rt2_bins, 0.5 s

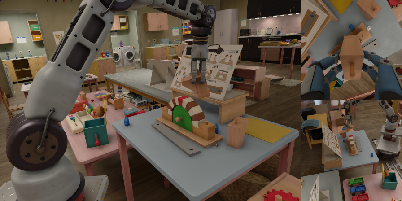R 717 -484 277, 12 7 -99, -99 12 -11, 41, tips 19 -28 146, 18 29 146, -18 29 146, -18 -28 146. Base. Camera -126 -319 472, 95 5 -31, 2 -100 -9

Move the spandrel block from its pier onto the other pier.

0 108 115 107 148 126 57 203 128 128 128 128 128 128 128 128 128 128 128 128 128 128 128
